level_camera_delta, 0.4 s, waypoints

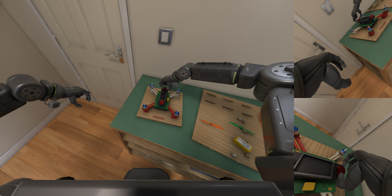R 122 465 473, 1 100 0, -74 1 67, 10, tips 14 23 90, 17 54 92, 5 37 57, -8 33 52, -17 33 47. L -315 389 299, 0 100 0, -50 0 -87, 32, tips 13 -17 104, 20 -62 105, 5 -62 105, -8 -34 55, -18 -32 50. Base. Head 0 50. Camera 562, 0 77 64, 100 0 0

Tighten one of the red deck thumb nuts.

R500501498500587501490t502514494i500485492m500500497r500500497l500500497 L499501501500500500501t500500500i500500500r500500500l500500499 B500500500
